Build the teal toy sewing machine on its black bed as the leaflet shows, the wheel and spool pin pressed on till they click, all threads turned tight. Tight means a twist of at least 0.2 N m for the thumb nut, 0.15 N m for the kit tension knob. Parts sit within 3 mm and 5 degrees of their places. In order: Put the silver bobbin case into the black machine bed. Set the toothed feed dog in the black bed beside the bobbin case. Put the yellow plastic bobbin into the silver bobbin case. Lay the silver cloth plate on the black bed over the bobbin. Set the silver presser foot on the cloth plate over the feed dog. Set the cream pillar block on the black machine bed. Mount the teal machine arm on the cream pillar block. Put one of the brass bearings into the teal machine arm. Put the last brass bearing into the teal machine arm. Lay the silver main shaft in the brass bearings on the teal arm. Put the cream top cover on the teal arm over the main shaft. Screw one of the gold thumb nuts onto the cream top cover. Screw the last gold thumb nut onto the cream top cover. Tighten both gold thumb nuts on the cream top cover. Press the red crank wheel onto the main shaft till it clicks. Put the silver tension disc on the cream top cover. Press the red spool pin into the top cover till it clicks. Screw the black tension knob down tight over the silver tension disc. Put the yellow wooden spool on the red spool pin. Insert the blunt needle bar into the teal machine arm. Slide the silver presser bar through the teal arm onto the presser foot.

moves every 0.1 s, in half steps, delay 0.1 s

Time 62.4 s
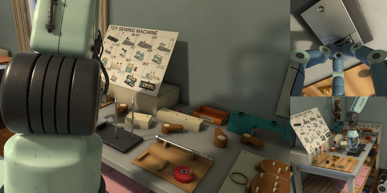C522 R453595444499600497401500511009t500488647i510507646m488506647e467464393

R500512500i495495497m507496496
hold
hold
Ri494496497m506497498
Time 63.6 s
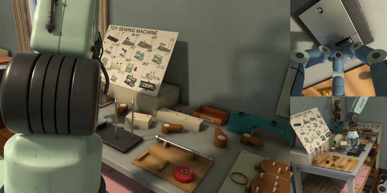C522 R453596444499600498401499511009t500488647i511506646m489506646e467465393

R503506500
R503504503
R498504504
R496504501m504497498
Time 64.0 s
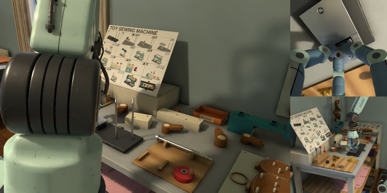C522 R453596444499600498401499511009t500488647i511506647m489506646e467465394

R496504495
hold
R502504496
R504504499
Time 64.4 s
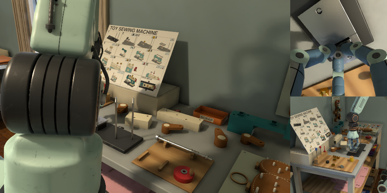C522 R453596444499600498401500511009t500488647i511506646m489506646e467465393

R504504502
R501504504
R498504501
hold
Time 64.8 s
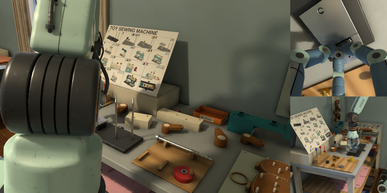C522 R453596444499600498401499511009t500488647i511506646m489506646e467465393

R499504498
R499504498
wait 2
R500494500t500508496m504497499
R500486500
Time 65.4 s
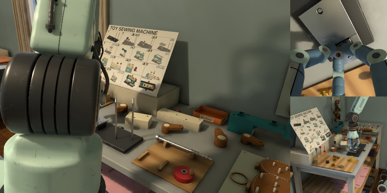C522 R453595444499600497401500511009t500488647i511506646m488506646e467464393

R500488500
Rt500505497m507495496
hold
hold
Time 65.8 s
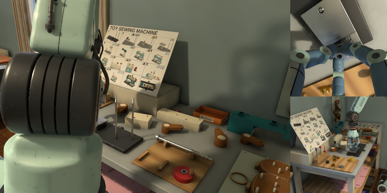C522 R453594444499600497401500511009t500489646i511505646m487507647e467464392

R500500500503492503500t500505498i493498497
R502500499504486505500
R504500499505486506500
R503502500504488505500
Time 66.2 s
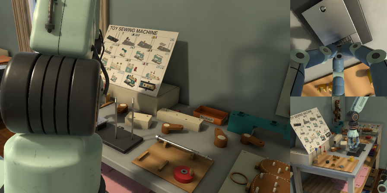C522 R453594444497600500400497504009t500489646i510506646m487507647e468463392

R500500500503494503500
R500500500
hold
hold
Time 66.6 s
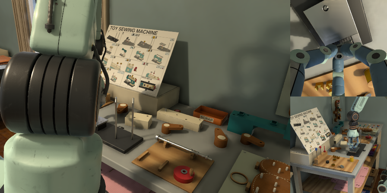C522 R453594444495600501400495501009t500489646i510506646m487506647e469463391

R500504500
R500508497i494498497m508497497
R500512497
R500512500
hold
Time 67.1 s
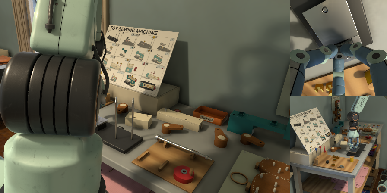C522 R453596444495600501400495501009t500490646i510506646m487507647e469464392

R500502500
hold
hold
Rt500502499i497499499m504498498
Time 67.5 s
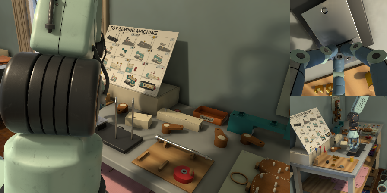C522 R453596444495600501400495501009t500490646i510506646m487507647e469464393

Rt500501500i500500501m501500500
Rt500498500i502501500m498501500
Rt500496500i504502500m496502500
Rt500492500i506504500m494503500
Rt500493500i507504500m496502499
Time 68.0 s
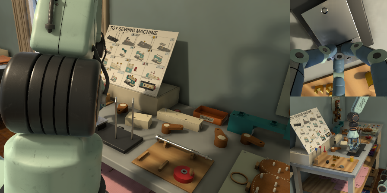C522 R453596444495600501400495501015t500486646i513507646m485509647e469464393

Ri506504500m499501499
Ri505503500
R500496500i501501500
R500488500i499499500
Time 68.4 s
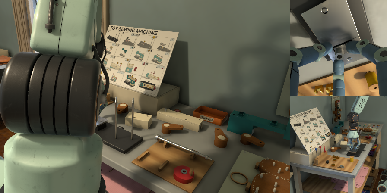C522 R453596444495600501400495501025t500481646i519511646m482510647e469464392

R500480500
R500476500
R500480500
R500490500
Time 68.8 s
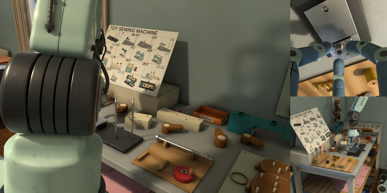C522 R453592444495600501400495501024t500481646i518510646m482510646e469461390

hold
hold
R504492502499506498500t500487500i511506500m489506500
R513486503497516497500t500475500i521512500m479512500
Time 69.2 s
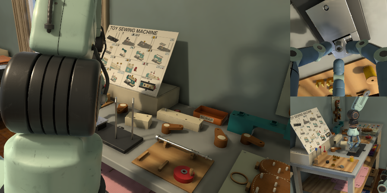C522 R453591444495600501400495502025t500480646i518510646m482511646e469461389

R529490507498530494500t500476500i521512500m479512500
R547496513497544490500
R560500515495554488500
R563502515497558487500
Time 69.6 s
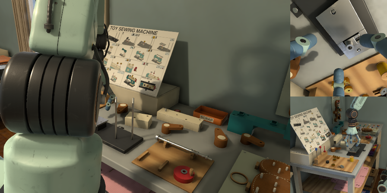C522 R461589446501600499404501527074t500454646i539522646m461523647e472462390

R565500516500560484500
R564500514501558483500
R563500515501558483500
R561500517504558483500
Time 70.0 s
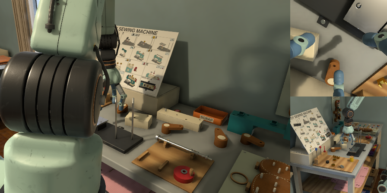C522 R475589449510599496426511566077t500454646i540523646m460523647e475464393

R563500515506558482500
R560502515507556481500
R549506511507550484500
R533512509507542486500
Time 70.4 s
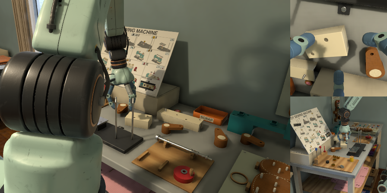C522 R488590452521598493461515591077t500454646i540523646m460523647e478467395

R519516505505528488500
R507520502502514493500
R500514500
hold
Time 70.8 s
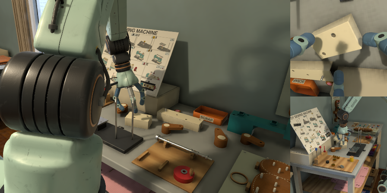C522 R492593453526596491479514597077t500454646i540523646m460523647e478470398

hold
R499518498
R500536500
R500542500
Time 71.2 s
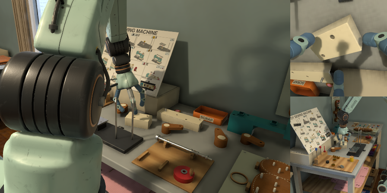C522 R492596453526596491479514597077t500454646i540523646m460523647e478472400

R500538500
R500532500
R500524500
R500514500
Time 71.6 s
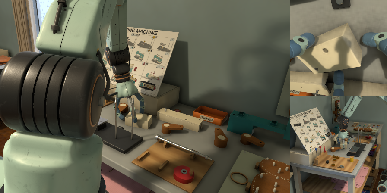C522 R492604453526596491479515597077t500454646i540523646m460523647e478476403

hold
hold
R502498499t500512500i490495501m510494500
R502494499
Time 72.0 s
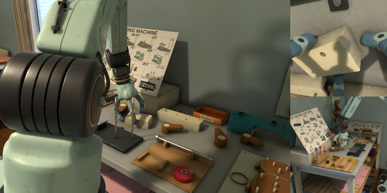C522 R492604453525596492479514597072t500456646i538522646m462522647e478476403

R500494500t500512500i490494500m510494500
Rt500501500i496498500m501498500
Rt500505499i496498499m507493498
Rt500510497i490495497m514488495
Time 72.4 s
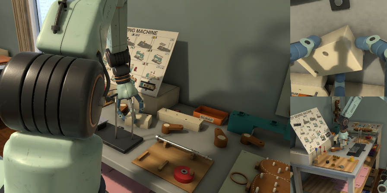C522 R492604453526596491479514597061t500461647i530517647m465522648e478476403

Rt500515496i486492495m518486494
hold
Rt500514496i488494496
hold
Rm516486494
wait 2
R500498500
R500492500
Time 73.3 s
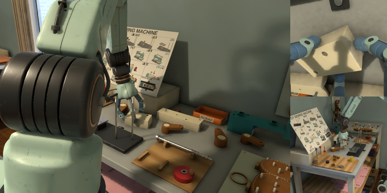C522 R492604453526596491479514597058t500462647i528516646m466522647e478476403

R500482500
R500476500
R500474500
R500482500
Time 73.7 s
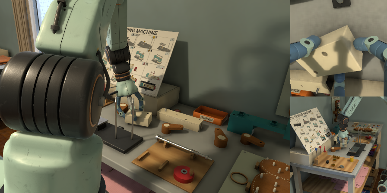C522 R492600453526596491479514597058t500462647i528516646m466522647e478473401

Ri489494496m516485494
hold
hold
R500480500
R500456500
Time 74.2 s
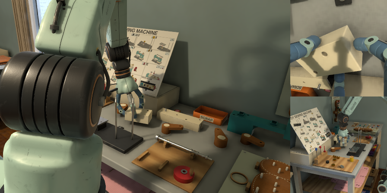C522 R492598453526596491479514597058t500462647i528516646m466521647e478472400

R500432500
R499414498m515484494
R500402500
R499402498500502500500
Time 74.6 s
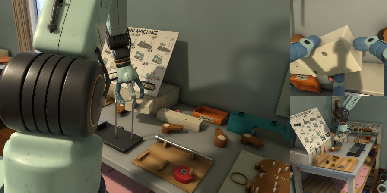C522 R492580453526596492479514597058t500462647i527516645m466521647e478463391

R496404493500508500500
R492408481500516500500
R484428456498522501500
R473450434497526500500
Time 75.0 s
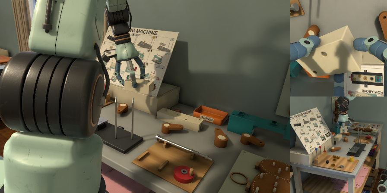C522 R491562450524596490487513598058t500462647i527516645m465520647e477454381

R468472418499524498500
R464488410499522498500
R464498410497520500500
R469502422497518500500i491494497
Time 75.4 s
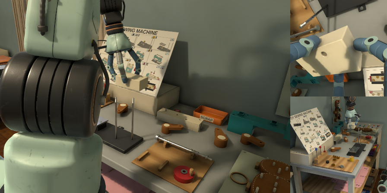C522 R483557429523596485506514599058t500462647i527516645m465520647e475447368

R478512448499514498500
R488522473500508500500
R497516490498504501500
hold
